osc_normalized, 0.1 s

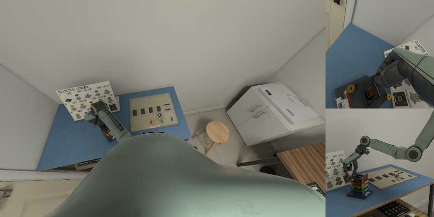R 545 414 159, -1 0 -100, 37 93 0, 2, tips 19 41 148, 21 72 150, 8 52 82, -13 48 74. Base. Camera 98 -14 941, 52 -11 -85, -20 -98 0

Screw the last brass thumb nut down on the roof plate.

[0.006, 0.003, 0.001, -0.004, -0.009, -0.194, 1.00, 0.000, 0.000, 0.000, 0.000, 0.000, 0.000, 0.000, 0.000, -0.009, 0.000, 0.000, 0.000, 0.000, 0.000, 0.000]
